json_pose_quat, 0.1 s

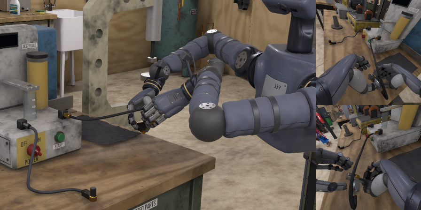R 427 -260 78, -8 69 -72, 99 0 -11, 30, tips 9 21 124, 23 76 126, 4 56 127, -12 56 121, -28 59 109. L 413 -209 133, 18 -69 -70, -93 -35 11, 53, tips 15 -11 124, 21 -79 125, 3 -78 125, -12 -79 122, -28 -77 110. Camera 884 1305 623, -29 -91 -28, -96 29 5
{"right": {"position": [0.427, -0.260, 0.078], "rotation": [0.299, -0.672, -0.639, -0.225], "gripper": 0.030, "thumb": [0.009, 0.021, 0.124], "index": [0.023, 0.076, 0.126], "middle": [0.004, 0.056, 0.127], "ring": [-0.012, 0.056, 0.121], "little": [-0.028, 0.059, 0.109]}, "left": {"position": [0.413, -0.209, 0.133], "rotation": [0.262, 0.769, -0.508, 0.287], "gripper": 0.053, "thumb": [0.015, -0.011, 0.124], "index": [0.021, -0.079, 0.125], "middle": [0.003, -0.078, 0.125], "ring": [-0.012, -0.079, 0.122], "little": [-0.028, -0.077, 0.110]}}

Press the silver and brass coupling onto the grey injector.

{"right": {"position": [0.429, -0.257, 0.078], "rotation": [0.284, -0.672, -0.648, -0.219], "gripper": 0.015, "thumb": [0.007, 0.040, 0.119], "index": [0.022, 0.064, 0.124], "middle": [0.004, 0.049, 0.125], "ring": [-0.012, 0.054, 0.120]}, "left": {"position": [0.413, -0.181, 0.154], "rotation": [0.259, 0.771, -0.509, 0.284], "gripper": 0.051, "thumb": [0.015, -0.013, 0.124], "index": [0.021, -0.080, 0.125], "middle": [0.004, -0.080, 0.125], "ring": [-0.012, -0.080, 0.122], "little": [-0.028, -0.082, 0.109]}}
